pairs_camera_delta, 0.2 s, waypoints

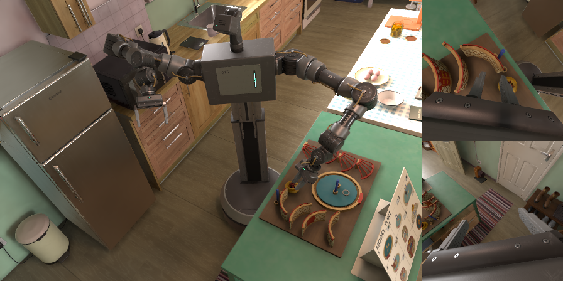R -258 -79 1419, 16 98 -10, -96 14 -23, 110. L 406 210 1534, -38 70 60, -14 -69 71, 32. Base. Camera 1437, -15 -70 -70

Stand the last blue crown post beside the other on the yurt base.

R: position x=+0 y=+0 z=+0 | L: position x=-15 y=+4 z=+1 rotation rx=+1.3 ry=+7.0 rz=+6.2 | base forward=+0 left=+0 turn_left=+0.0
